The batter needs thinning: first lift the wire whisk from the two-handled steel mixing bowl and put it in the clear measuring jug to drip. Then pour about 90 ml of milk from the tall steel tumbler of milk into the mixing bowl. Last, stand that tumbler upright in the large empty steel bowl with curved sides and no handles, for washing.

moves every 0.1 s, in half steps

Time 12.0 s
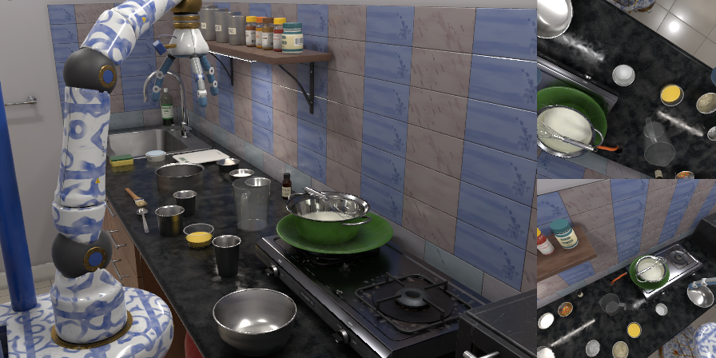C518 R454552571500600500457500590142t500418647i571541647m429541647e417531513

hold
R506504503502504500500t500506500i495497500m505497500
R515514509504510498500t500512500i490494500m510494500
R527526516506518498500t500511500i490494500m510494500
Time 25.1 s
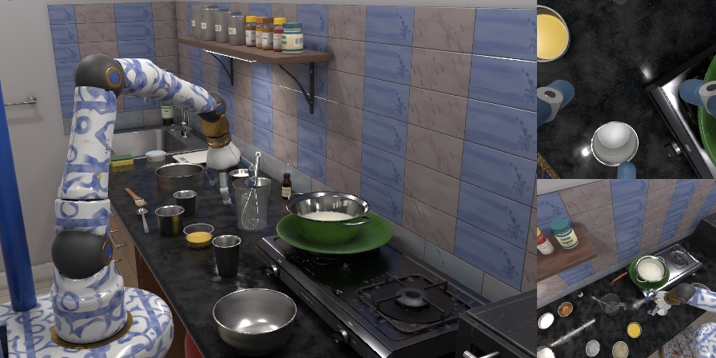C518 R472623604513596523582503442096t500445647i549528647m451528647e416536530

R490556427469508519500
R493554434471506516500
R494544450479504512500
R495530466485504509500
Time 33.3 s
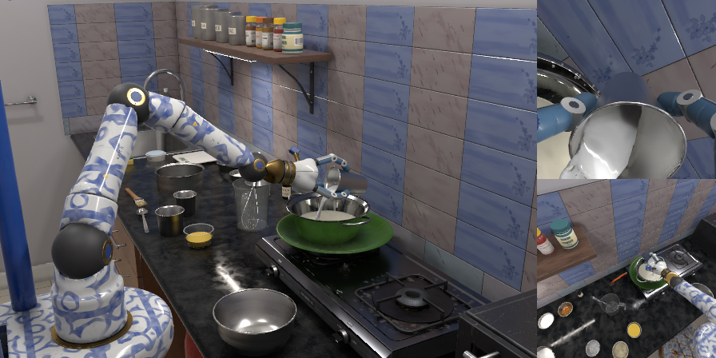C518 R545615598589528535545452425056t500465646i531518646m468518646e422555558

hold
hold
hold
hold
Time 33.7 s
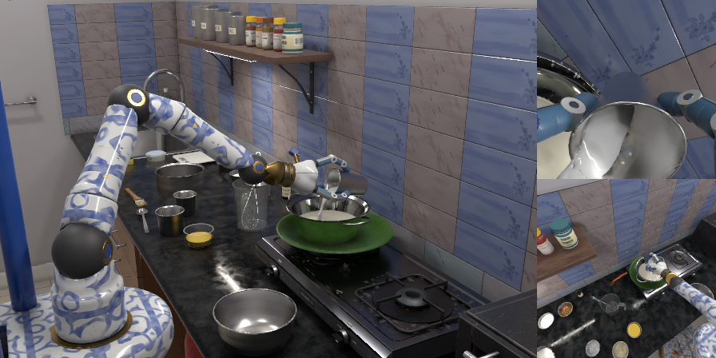C518 R545615598590527535544452424056t500465646i531518646m468518646e422555558

hold
hold
hold
hold
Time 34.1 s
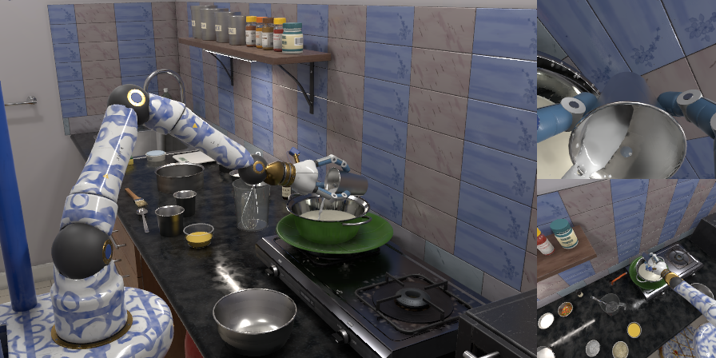C518 R545615598590527535544452425056t500465646i531518646m468518646e422555558

hold
hold
hold
hold
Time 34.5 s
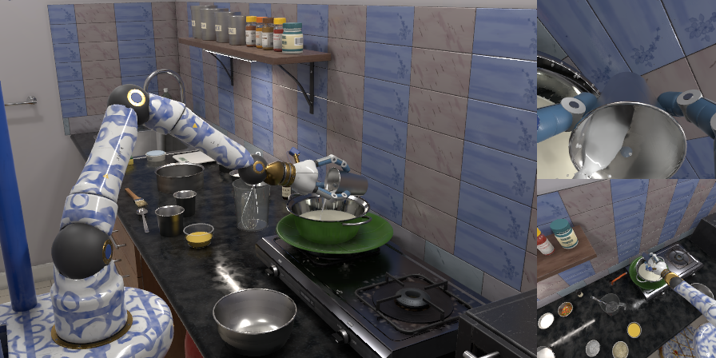C518 R545615598590527535544452425056t500465646i531518646m468518646e422555558

hold
hold
hold
hold
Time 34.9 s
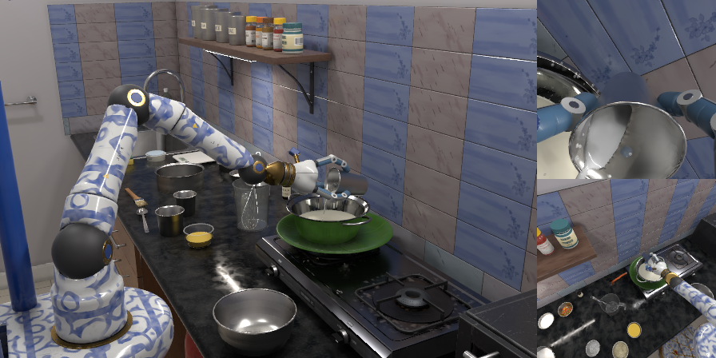C518 R545615598590527535544452425056t500465646i531518646m468518646e422555558

R500496500498500504500
R500492502495500512500
R502486500492500521500
R502482500490500527500
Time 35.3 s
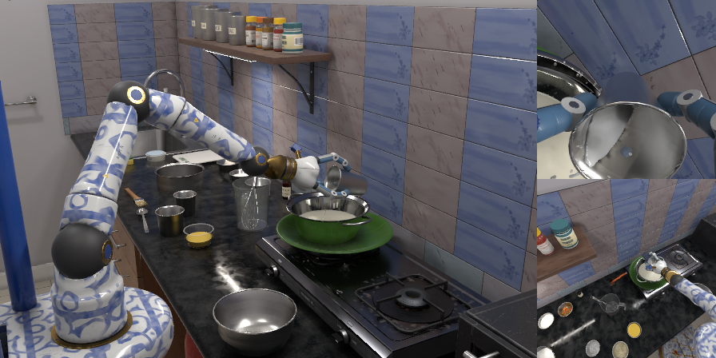C518 R545614598587536534548453426056t500465646i531518646m468518646e423552554

R496480498489500531500
R488480497489500533500
R475478490489500533500
R465478485487498533500
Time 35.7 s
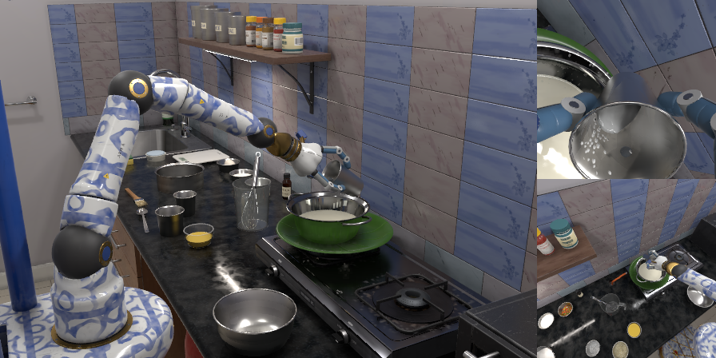C518 R542611597576559529558460430056t500465646i531518646m468518646e427545544

R456480482487498533500
R454482478487500533500
R451484466487500533500
R450488452487500533500
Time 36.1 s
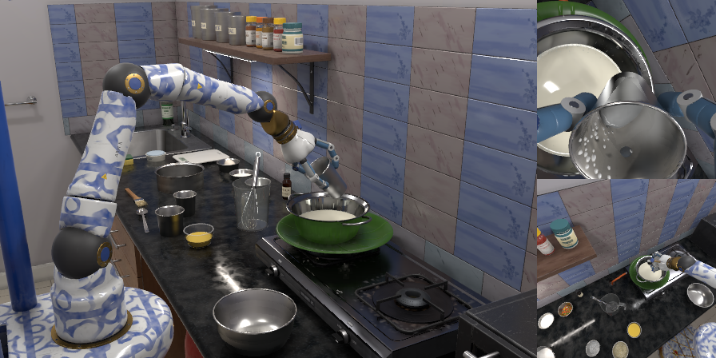C518 R531607591559578523568468434056t500465646i531518646m468518646e427541536

R450492432489500533500
R451494420489500533500
R451494414487500533500
R451496414487500533500
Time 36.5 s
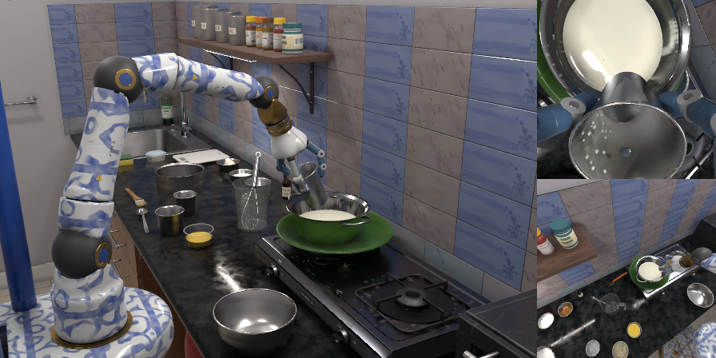C518 R520606575538591515574479436056t500465646i531518646m468518646e425536526

R451500414487500531500
R453506412488502529500
R456514411490502525500
R458522411490500523500
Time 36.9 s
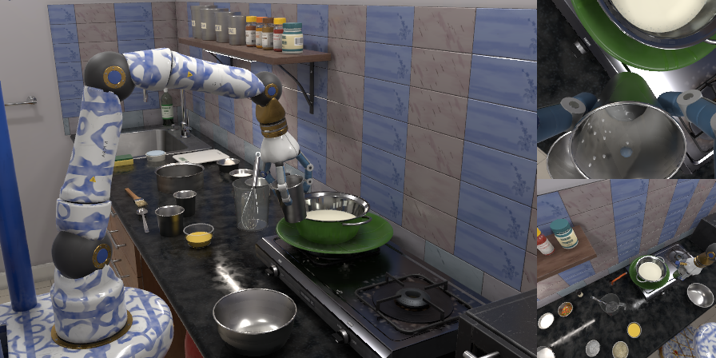C518 R509607556519598508577490437056t500465646i531518646m469518646e423533518

R460530411492500521500
R464536411493502517500
R467540412493502513500
R467542416495500512500
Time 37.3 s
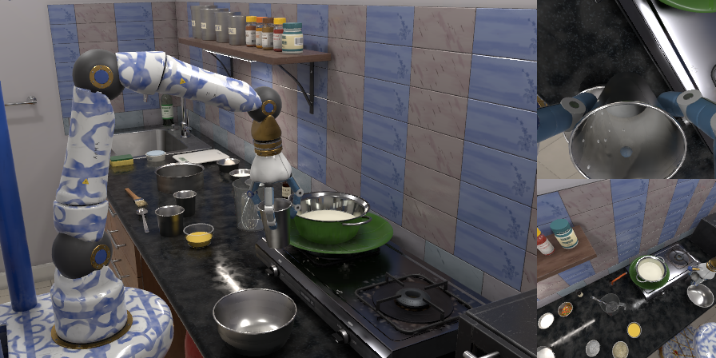C518 R500615536507600503578496437056t500465646i531518646m469518646e421532511

R469546418495500510500
R471548420495500508500
R472548428
R472546434498500502500
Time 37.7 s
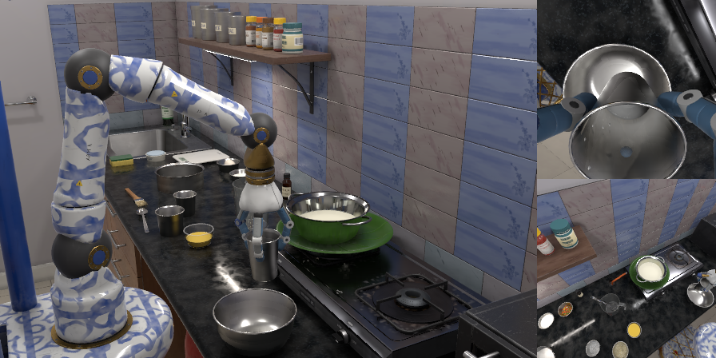C518 R493626519501600501578500438056t500465646i531518646m469518646e419531506

R480536450
R487526467
R493514483
hold
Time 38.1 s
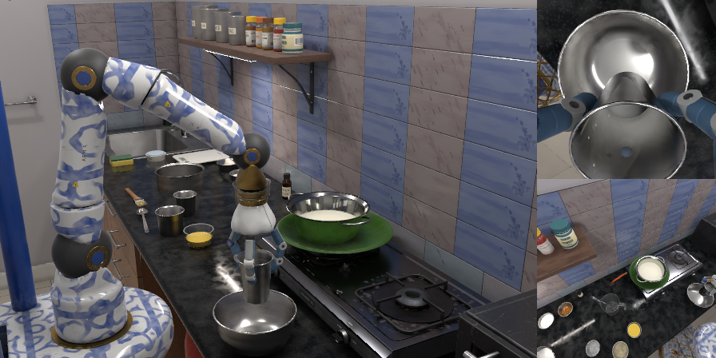C518 R490632511500600500578500438056t500465646i531518646m469518646e418531504

hold
hold
R500514502
R498532500
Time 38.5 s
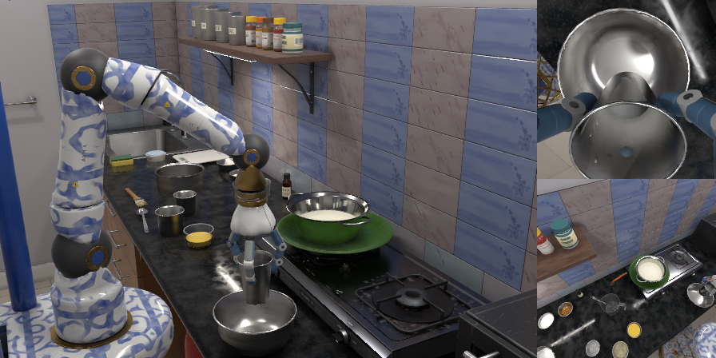C518 R490633511501600500578500438056t500465646i531518646m469518646e419531504

R498548500
R498556500
R498560500500500500500
R498560500
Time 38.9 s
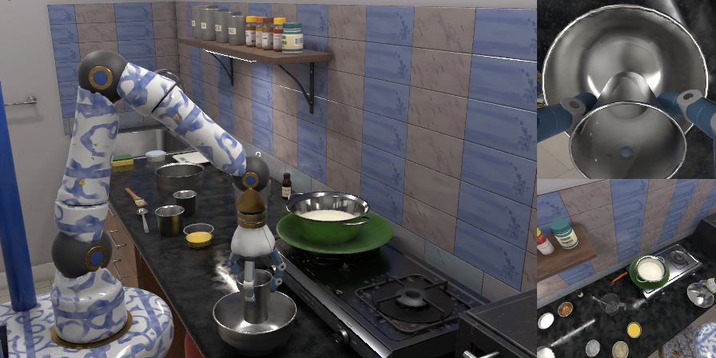C518 R489645511500600500578500438056t500465646i531518646m469518646e425532511

R500552500
R500540500
R500530500
R498524498
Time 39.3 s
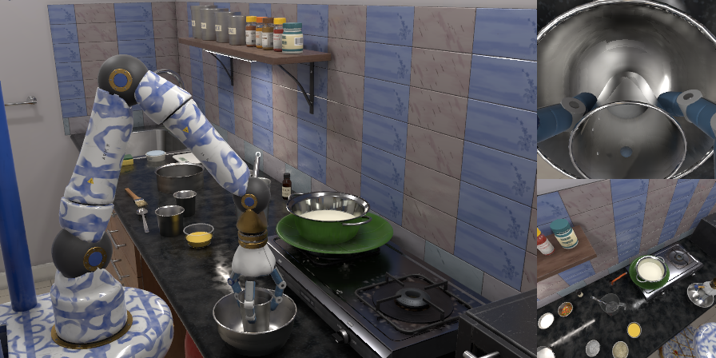C518 R489655511500600500578500438056t500465646i531518646m469518646e432535516

R498512498500500500500
hold
hold
R500498500t500512497i486492496m514492496
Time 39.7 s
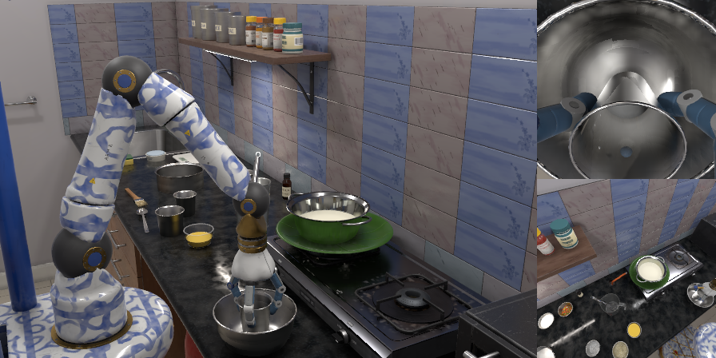C518 R489657511500600500578500438056t500465646i531518646m469518646e433535516

R500496500t500504499i495497499m505497499
Rt500499500i501500500m499500500
Rt500499500i501500500m499501500
Rt500498500i501501500m499501500
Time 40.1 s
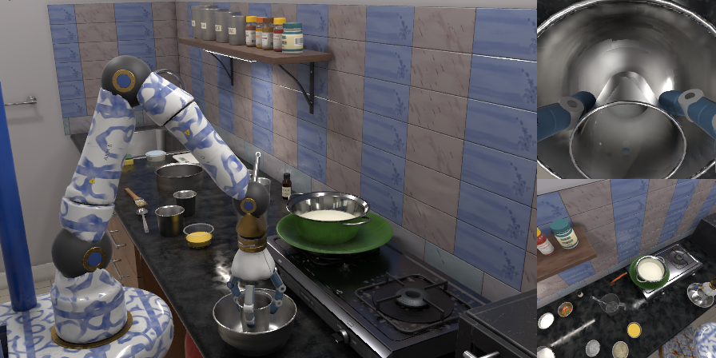C518 R489656511500600500578500438059t500463646i533519647m467519647e433535516

Rt500498500i502501500m499501500
Rt500494500i505503500m495503500
R500496500t500489500i509505500m491505500
R500482500t500488500i510506500m490506500
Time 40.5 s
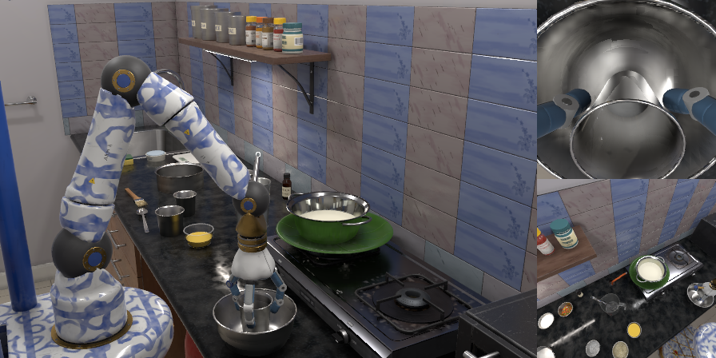C518 R489656511500600500578500438070t500457647i538522647m463521647e432535516

R500464500
R500446500i504502500m496503500
R500432500t500498500
R502420502
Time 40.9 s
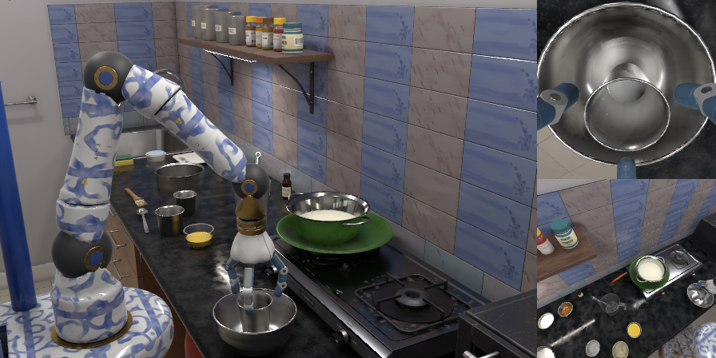C518 R489645511501600500578500438087t500449647i544526647m456526647e425532510

R500412502
R500414500
R500424500
R502440500
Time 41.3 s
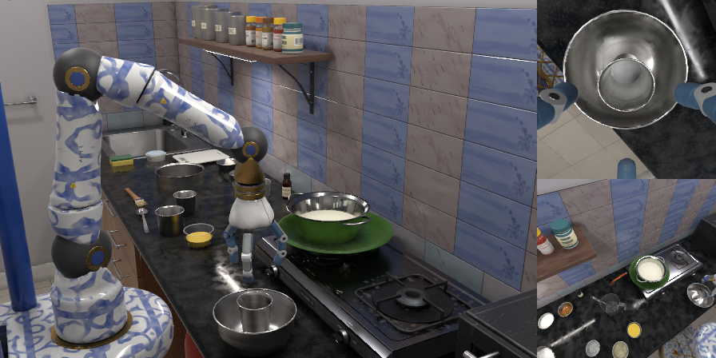C518 R489629511501600500578500438087t500448647i545526647m455526647e416530501

R502458500
R500478500
hold
hold
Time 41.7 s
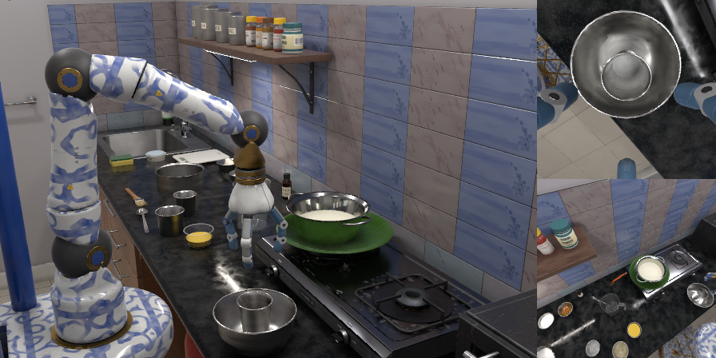C518 R489621511500600500578500438087t500448647i545526647m455526647e414530499

hold
hold
hold
hold
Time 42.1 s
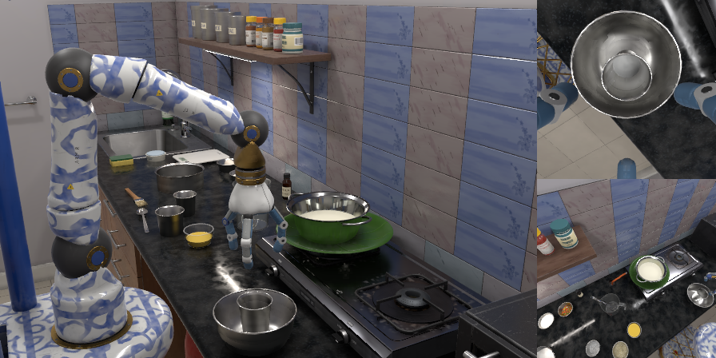C518 R489621511500600500578500438087t500448647i545526647m455526647e414530499

hold
hold
hold
hold
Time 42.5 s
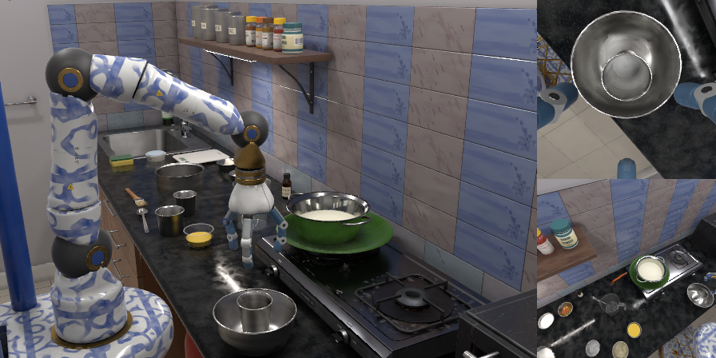C518 R489621511500600500578500438087t500448647i545526647m455526647e414530499

hold
hold
hold
hold
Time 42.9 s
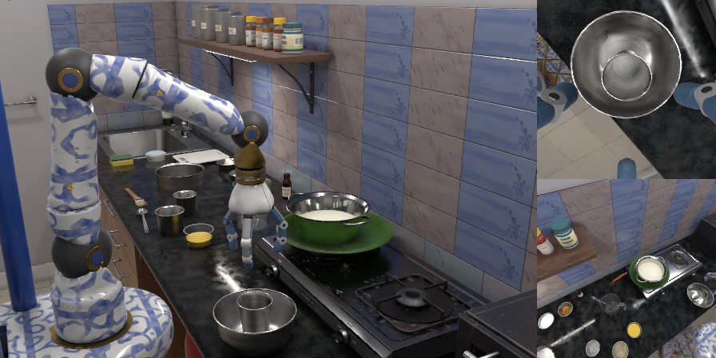C518 R489621511500600500578500438087t500448647i545526647m455526647e414530499

done
